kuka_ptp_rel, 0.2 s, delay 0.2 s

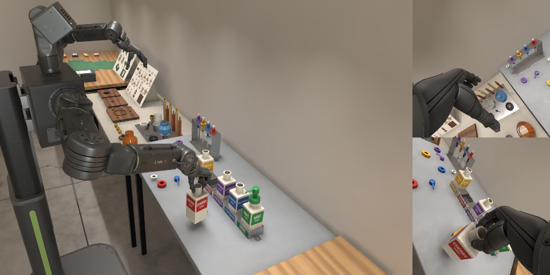R joints 73 103 -94 117 88 -34 -7, 392 -436 173, 0 0 -100, 95 31 0, 22, tips 13 22 104, 20 56 105, 4 56 105, -8 34 51, -18 33 46. L joints 150 69 -130 117 89 -70 45, 481 301 416, 0 0 -100, -100 0 0, 81, tips 13 10 103, 18 -89 104, 3 -90 105, -11 -90 102, -24 -88 86. Torso joints 760. Base. Camera -93 -1189 829, 50 74 -45, 84 -55 4

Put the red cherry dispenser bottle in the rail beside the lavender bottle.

R: PTP_REL {A1 0.47, A2 -6.71, A3 1.91, A4 3.19, A5 -9.53, A6 -6.73, A7 15.91}
R: GRIP(7.1)
R: SET_ring({ring_x 0.1, ring_y 0.9, ring_z -1.6})
